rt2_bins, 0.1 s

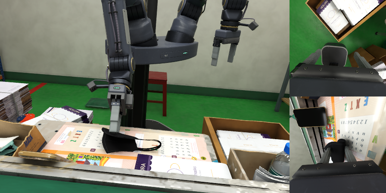R 459 -554 739, 58 -50 -64, -48 43 -77, 45. L 445 -30 877, 0 0 -100, 0 -100 0, 110. Camera 893 -838 1062, -69 61 -38, 65 76 6

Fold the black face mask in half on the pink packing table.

0 124 132 133 127 133 135 174 128 128 128 128 128 128 0
